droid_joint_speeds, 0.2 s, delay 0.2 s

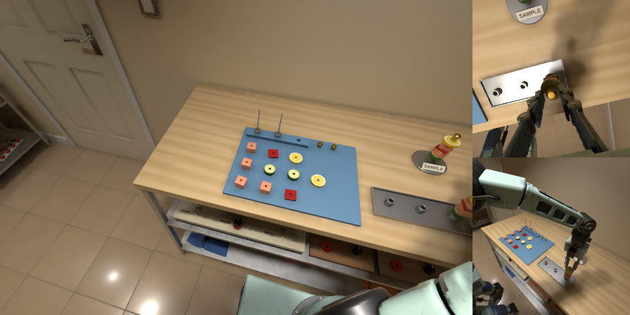R joints 56 39 21 80 -15 63 -34, 453 -387 154, 0 0 -100, 3 -100 0, 30. Torso joints 389. Base. Camera -7 156 659, 60 18 -78, 28 -96 0

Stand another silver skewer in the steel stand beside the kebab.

[-0.21, -0.22, 0.09, 0.30, 0.01, -0.07, 0.34, 0.78, 0.001, 0.000, 0.000, 0.00]
